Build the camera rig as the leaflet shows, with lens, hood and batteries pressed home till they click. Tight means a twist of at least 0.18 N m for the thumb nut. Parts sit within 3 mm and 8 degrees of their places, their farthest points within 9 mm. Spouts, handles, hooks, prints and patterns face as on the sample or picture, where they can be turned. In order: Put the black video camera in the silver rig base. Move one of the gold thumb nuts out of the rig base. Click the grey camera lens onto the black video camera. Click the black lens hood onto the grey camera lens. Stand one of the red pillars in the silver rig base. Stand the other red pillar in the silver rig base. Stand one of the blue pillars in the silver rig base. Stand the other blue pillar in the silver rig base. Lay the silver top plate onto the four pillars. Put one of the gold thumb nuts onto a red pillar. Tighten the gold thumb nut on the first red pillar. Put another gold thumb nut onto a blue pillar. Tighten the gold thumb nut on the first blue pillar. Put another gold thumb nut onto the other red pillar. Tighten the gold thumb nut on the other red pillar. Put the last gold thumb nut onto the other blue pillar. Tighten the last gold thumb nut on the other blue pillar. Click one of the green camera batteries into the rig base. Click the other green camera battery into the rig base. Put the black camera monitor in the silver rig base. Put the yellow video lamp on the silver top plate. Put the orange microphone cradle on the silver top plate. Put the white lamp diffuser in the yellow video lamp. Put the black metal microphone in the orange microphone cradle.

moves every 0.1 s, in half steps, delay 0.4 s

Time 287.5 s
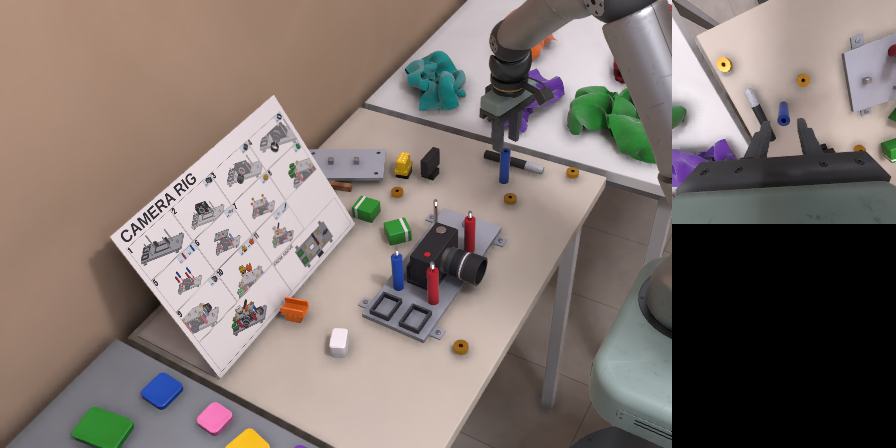C543 R559744562500600499426500433038e582629495

R502530501
R500542500
R501544498502500501500
R500534500
R498522499
R500514500
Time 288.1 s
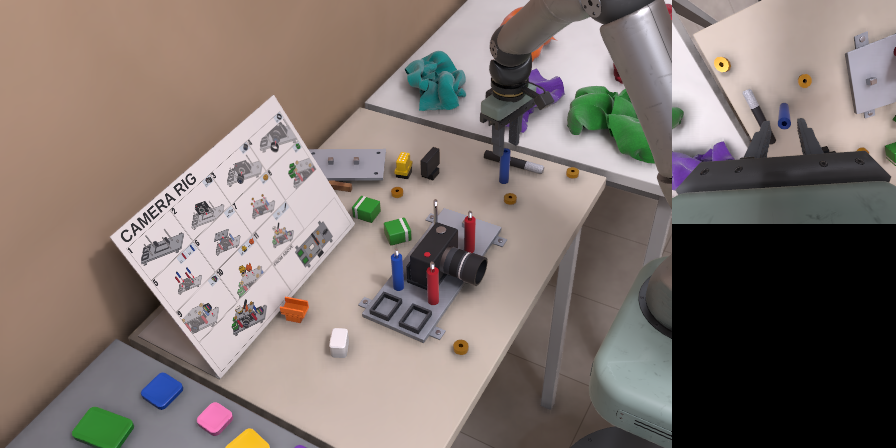C543 R559748562500600499426500433038e580631498

R500508500
hold
hold
R500500500500500500477
hold
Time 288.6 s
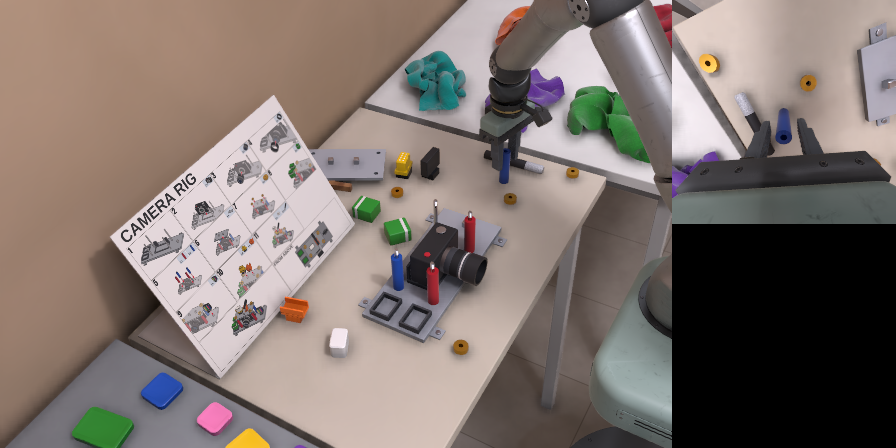C543 R559756562500600500426500433038e579634500

hold
hold
hold
R500500500500500500494
hold
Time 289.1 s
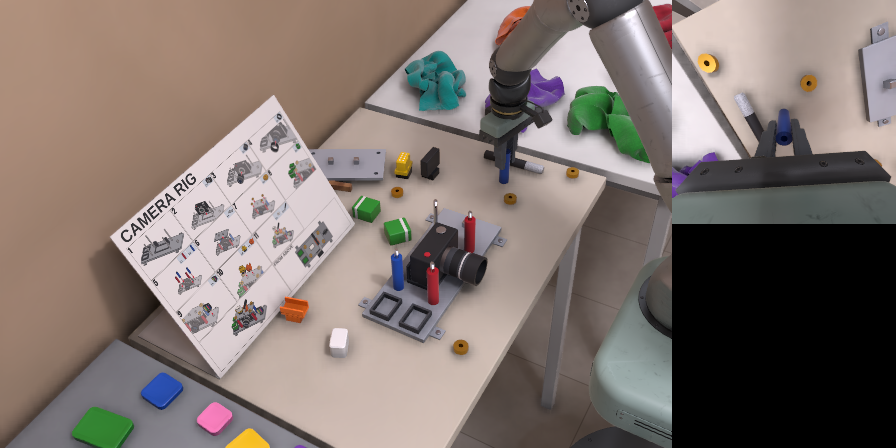C543 R559756562500600500426500433019e579634500

hold
R500482500
R495466495
R476454475
R453450452
R442450439
R441454436
R437456435
R437456433
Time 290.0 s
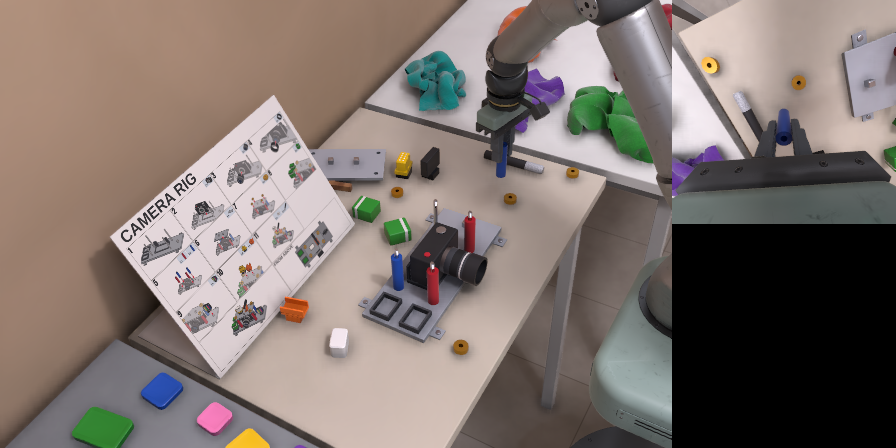C543 R553747556500600501426500433019e580629492

R439456436
R439456436
R437454435
R438456438500498500500
R447464444
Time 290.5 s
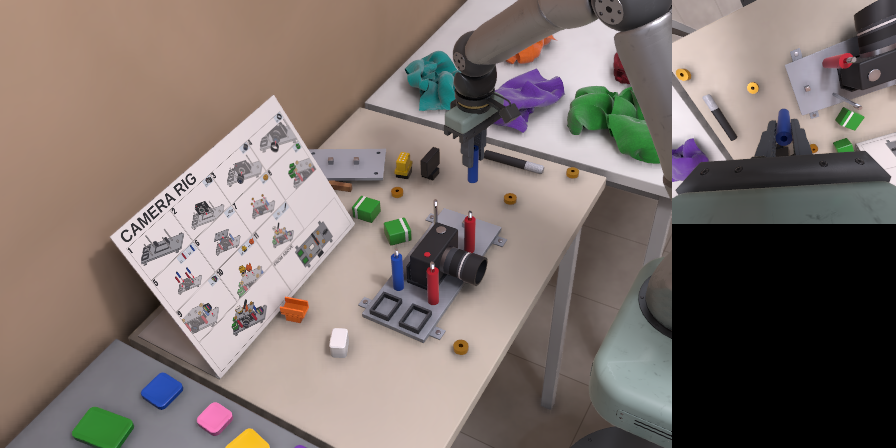C543 R537734538500600501426500433019e582623479

R458478455
R474496474
R489514489
R497514497
hold
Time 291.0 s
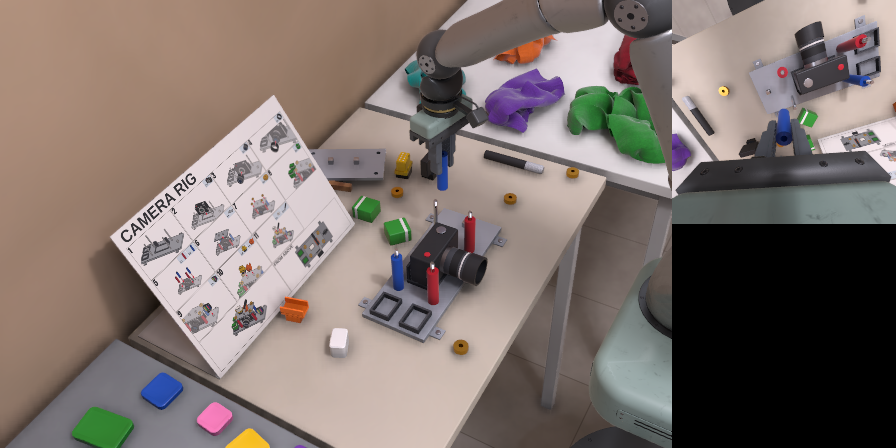C543 R522724521500600501426501433019e583621471

hold
R500500500
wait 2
R500508500
R500516500
R500516500
R500514500
